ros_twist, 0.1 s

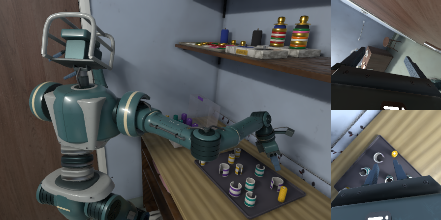R 179 -767 154, 6 -43 -90, -99 -15 0, 41. L 243 330 451, -49 75 -44, 45 -22 -87, 110. Base. Camera -659 -573 667, 88 30 -36, 32 -95 1

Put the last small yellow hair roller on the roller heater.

right_twist: {linear: {x: -0.083, y: -0.135, z: -0.127}, angular: {x: 0.03, y: 0.00, z: -0.08}}
right_gripper: {position: 0.041}
left_twist: {linear: {x: 0.000, y: 0.000, z: 0.000}, angular: {x: 0.00, y: 0.00, z: 0.00}}
left_gripper: {position: 0.110}
cmd_vel: {linear: {x: 0.000, y: 0.000}, angular: {z: 0.00}}
